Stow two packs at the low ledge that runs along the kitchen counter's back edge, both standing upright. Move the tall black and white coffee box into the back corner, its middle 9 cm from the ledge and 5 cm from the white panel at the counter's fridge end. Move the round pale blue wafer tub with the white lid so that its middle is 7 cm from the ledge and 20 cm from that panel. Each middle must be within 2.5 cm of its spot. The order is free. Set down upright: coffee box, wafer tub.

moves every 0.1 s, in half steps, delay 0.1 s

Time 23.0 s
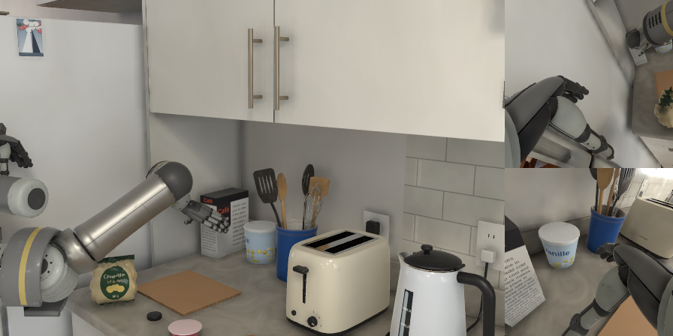C510 R460615646516586549595500469081t513471592i518607593m503608594r490608590l475603572e449562556 L354557564517597519486521403081t513510603i518411604m503410605r489410602l476412586e274538568

hold
hold
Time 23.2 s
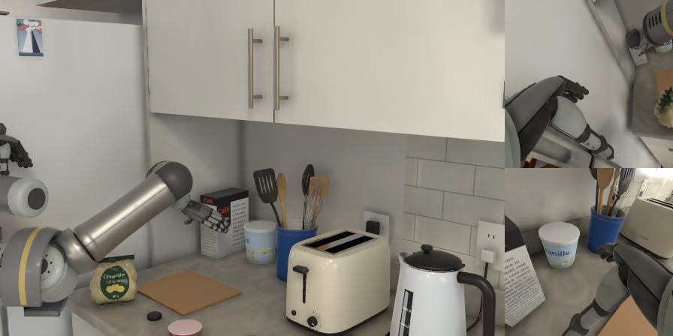C510 R460615646516586549595500469081t513471592i518607593m503608594r490608590l475603572e449562556 L354557564517597519486521403081t513510603i518411604m503410605r489410602l476412586e274538568

hold
hold
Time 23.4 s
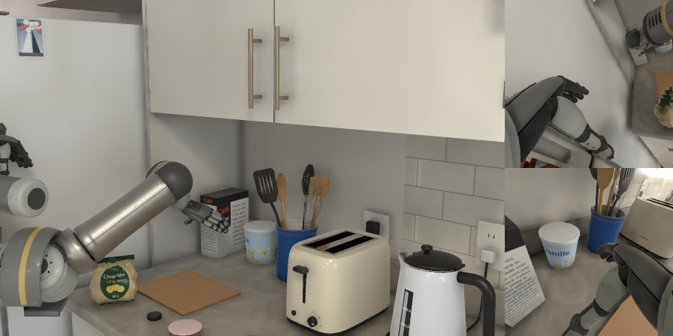C510 R460615646516586549595500469081t513471592i518607593m503608594r490608590l475603572e449562556 L354557564517597519486521403081t513510603i518411604m503410605r489410602l476412586e274538568

hold
hold
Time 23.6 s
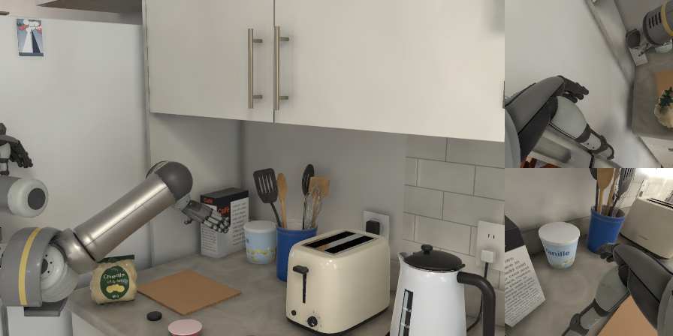C510 R460615646516586549595500469081t513471592i518607593m503608594r490608590l475603572e449562556 L354557564517597519486521403081t513510603i518411604m503410605r489410602l476412586e274538568

done
